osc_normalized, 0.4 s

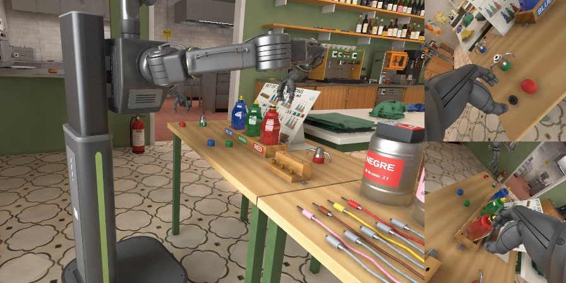R 542 -300 992, 0 0 -100, 26 97 0, 36, tips 12 15 105, 20 64 105, 5 63 105, -8 34 55, -18 33 48. L 517 401 830, 0 0 -100, -91 42 0, 50, tips 12 -8 105, 20 -70 105, 5 -71 105, -8 -34 56, -18 -33 50. Base. Camera -359 -973 1123, 61 75 -28, 78 -62 5

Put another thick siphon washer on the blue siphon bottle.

[0.000, 0.001, -0.003, 0.000, 0.000, 0.000, 0.09, 0.000, 0.000, 0.000, 0.000, 0.000, 0.000, 0.000, 0.000, 0.000, 0.000, 0.000, 0.000, 0.000, 0.000, 0.006, -0.002, 0.005, -0.108, 0.000, 0.000, 0.000, -0.24, 0.000, 0.000, 0.000, 0.000, 0.000, 0.000, 0.000, 0.000, 0.000, 0.000, 0.000, 0.000, 0.000, 0.000, 0.000, 0.000, 0.000, 0.000]
